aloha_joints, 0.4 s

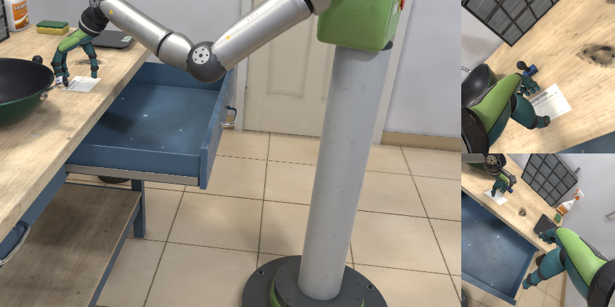R joints 75 24 -62 112 53 -94 51, 514 0 1109, 0 0 -100, 91 41 0, 96, tips 15 -12 123, 21 106 124, 4 106 125, -13 107 122, -28 104 102. L joints 43 30 -22 73 23 -79 29, 680 371 910, -8 -3 -100, -94 -34 8, 64, tips 15 -7 124, 21 -86 125, 4 -86 125, -13 -87 122, -28 -88 109. Camera -247 1387 1421, 36 -80 -49, -90 -44 5
[0.758, 0.529, -0.383, 1.269, 0.400, -1.371, 0.501, 0.67, 0.015, -0.007, 0.124, 0.021, -0.086, 0.125, 0.004, -0.086, 0.125, -0.013, -0.087, 0.122, -0.028, -0.088, 0.109, 1.307, 0.417, -1.074, 1.946, 0.933, -1.632, 0.885, 1.00, 0.015, -0.012, 0.123, 0.021, 0.106, 0.124, 0.004, 0.106, 0.125, -0.013, 0.107, 0.122, -0.028, 0.104, 0.102]

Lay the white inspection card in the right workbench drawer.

[0.719, 0.536, -0.402, 1.289, 0.398, -1.341, 0.533, 0.66, 0.015, -0.007, 0.124, 0.021, -0.086, 0.125, 0.004, -0.087, 0.125, -0.013, -0.087, 0.122, -0.028, -0.088, 0.109, 1.307, 0.416, -1.074, 1.945, 0.933, -1.632, 0.885, 1.00, 0.015, -0.012, 0.123, 0.021, 0.106, 0.124, 0.004, 0.106, 0.125, -0.013, 0.107, 0.122, -0.028, 0.104, 0.102]
